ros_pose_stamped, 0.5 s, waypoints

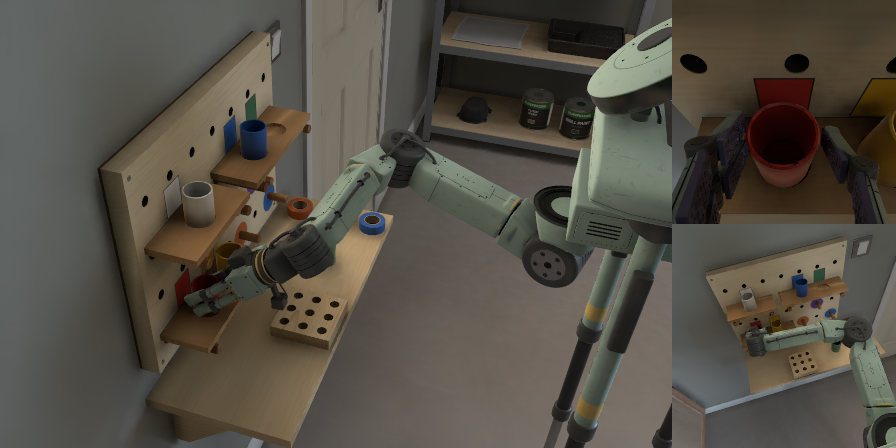R 829 293 205, 80 0 -60, 0 -100 -1, 64. Base. Camera 311 1156 1100, 24 -76 -60, -95 -31 2
pose: {position: {x: 0.8289, y: 0.2925, z: 0.2049}, orientation: {x: -0.893, y: 0.002, z: -0.450, w: 0.003}}
gripper: {position: 0.0640}
base: {forward: 0.0000, left: 0.0000, turn_left: 0.000}

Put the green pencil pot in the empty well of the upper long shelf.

pose: {position: {x: 0.7751, y: 0.2642, z: 0.2349}, orientation: {x: -0.894, y: 0.002, z: -0.449, w: 0.002}}
base: {forward: 0.0003, left: 0.0002, turn_left: 0.000}
